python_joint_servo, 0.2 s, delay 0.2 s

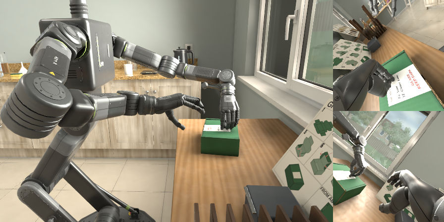R joints 39 67 -81 138 -36 -57 96, 404 -175 962, 65 17 -74, 72 18 67, 67, tips 15 6 125, 21 88 125, 4 88 125, -13 89 122, -27 90 109. L joints 65 11 -66 42 99 -70 -77, 559 29 850, 0 -5 -100, 9 99 -5, 0, tips 14 -46 117, 25 -49 125, 3 -47 124, -12 -50 122, -28 -53 109. Torso joints 338. Base. Camera 373 -920 1216, -6 95 -29, 100 6 -3
right.servo_j([0.681, 1.176, -1.408, 2.402, -0.632, -0.996, 1.682])
right.gripper.move(0.067)
right.move_thumb(0.015, 0.006, 0.125)
right.move_index(0.021, 0.088, 0.125)
right.move_middle(0.004, 0.088, 0.125)
right.move_ring(-0.013, 0.089, 0.122)
right.move_little(-0.027, 0.090, 0.109)
left.servo_j([1.139, 0.191, -1.160, 0.736, 1.730, -1.220, -1.343])
left.gripper.move(0.000)
left.move_thumb(0.014, -0.046, 0.117)
left.move_index(0.025, -0.049, 0.125)
left.move_middle(0.003, -0.047, 0.124)
left.move_ring(-0.012, -0.050, 0.122)
left.move_little(-0.028, -0.053, 0.109)
torso.move(0.338)
base.move(0.000, 0.000, 0.000)

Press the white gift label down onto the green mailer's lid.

right.servo_j([0.680, 1.175, -1.409, 2.404, -0.633, -0.999, 1.681])
right.move_ring(-0.013, 0.088, 0.122)
left.servo_j([1.116, 0.297, -1.159, 0.930, 1.712, -1.220, -1.247])
left.move_thumb(0.010, -0.041, 0.119)
left.move_index(0.026, -0.052, 0.126)
left.move_middle(0.003, -0.051, 0.126)
left.move_ring(-0.012, -0.051, 0.122)
